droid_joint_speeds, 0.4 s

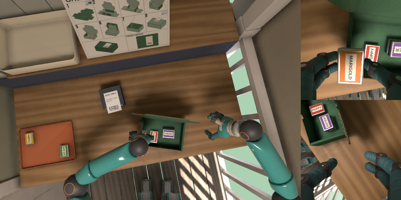R joints 105 61 -64 73 -76 87 -123, 617 -192 216, 8 29 -95, 94 -35 -3, 49, tips 0 -33 146, 12 32 147, -12 33 147. L joints 92 50 -56 94 -105 96 -32, 559 128 120, 15 0 -99, -6 -100 -1, 40, tips 0 29 145, 12 -29 147, -12 -28 147. Torso joints 421. Base. Camera 601 95 1089, 14 -1 -99, 2 -100 1

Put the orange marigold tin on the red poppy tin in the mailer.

[0.00, 0.00, 0.00, 0.00, 0.00, 0.00, 0.00, 0.61, 0.000, 0.000, 0.000, 0.000, 0.000, 0.000, 0.000, 0.000, 0.000, -0.06, -0.38, -0.20, -0.20, -0.23, -0.20, 0.06, 0.80, 0.000, 0.000, 0.000, 0.000, 0.000, 0.000, 0.000, 0.000, 0.000, 0.000, 0.000, 0.000, 0.000]
